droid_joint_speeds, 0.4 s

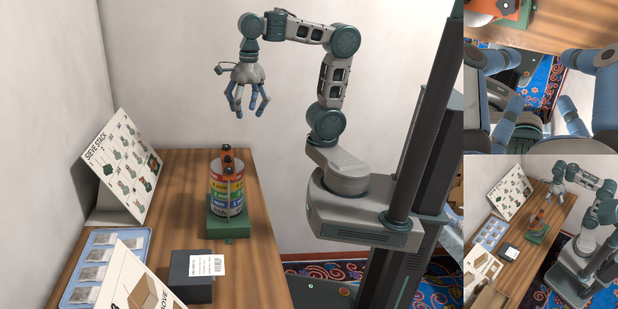R joints 62 -79 -9 98 -2 90 127, 407 -62 1150, 1 0 -100, -30 -95 0, 70, tips 0 -45 157, 44 0 158, 0 44 158, -44 0 157. Torso joints 589. Base. Camera 264 956 1529, 16 -87 -47, -98 -19 2

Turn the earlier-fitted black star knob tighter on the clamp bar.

[0.12, 0.02, -0.09, 0.12, -0.01, -0.04, -0.13, 0.57, 0.000, 0.000, 0.000, 0.000, 0.000, 0.000, 0.000, 0.000, 0.000, 0.000, 0.000, 0.000, 0.000, 0.000, 0.000, 0.000]
